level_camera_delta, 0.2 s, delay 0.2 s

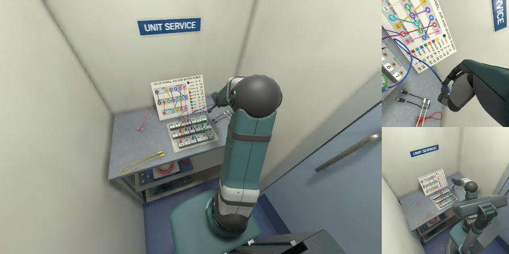R 177 523 701, 31 88 35, -30 -26 92, 1, tips 17 35 106, 18 57 109, 6 45 63. Base. Head -19 47. Camera 740, 0 73 68, 100 0 0

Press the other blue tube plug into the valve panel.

R401500528493538571499t501511494i502489494m500500500 B500500500
